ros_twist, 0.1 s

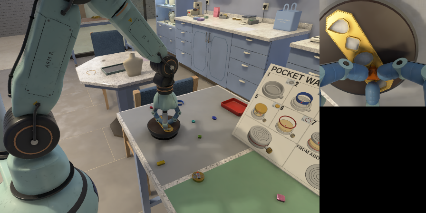R 392 -73 48, -1 0 -100, 20 -98 0, 15, tips 0 -15 133, 14 7 132, -14 8 133. Camera -71 -554 534, 58 64 -51, 72 -69 -5

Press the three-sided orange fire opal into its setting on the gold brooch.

twist: {linear: {x: -0.002, y: 0.000, z: 0.013}, angular: {x: 0.00, y: 0.00, z: 0.00}}
gripper: {position: 0.006}
thumb: {thumb_x: 0.000, thumb_y: 0.000, thumb_z: 0.000}
index: {index_x: -0.003, index_y: -0.011, index_z: -0.008}
middle: {middle_x: 0.000, middle_y: 0.000, middle_z: 0.000}
